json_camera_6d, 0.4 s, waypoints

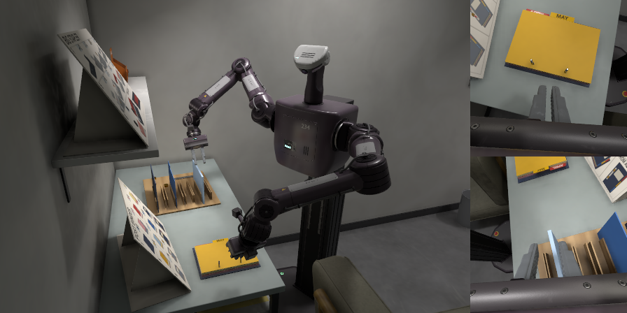R -166 24 1515, 22 95 -22, -97 20 -11, 30. L 12 322 1055, -23 59 77, 90 -18 40, 7. Base. Camera 834, 0 -92 -40
{"right": {"position": [-0.166, 0.024, 1.515], "rotation": [0.057, -0.236, -0.970, -0.973, 0.204, -0.107], "gripper": 0.030}, "left": {"position": [0.012, 0.322, 1.055], "rotation": [-0.377, -0.784, 0.492, 0.897, -0.178, 0.405], "gripper": 0.007}, "base": [0.000, 0.000, 0.000]}

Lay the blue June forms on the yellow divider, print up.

{"right": {"position": [-0.188, 0.032, 1.581], "rotation": [0.276, -0.146, -0.950, -0.946, 0.133, -0.295], "gripper": 0.030}, "left": {"position": [0.012, 0.322, 1.054], "rotation": [-0.377, -0.785, 0.492, 0.897, -0.177, 0.405], "gripper": 0.009}, "base": [0.000, 0.000, 0.000]}
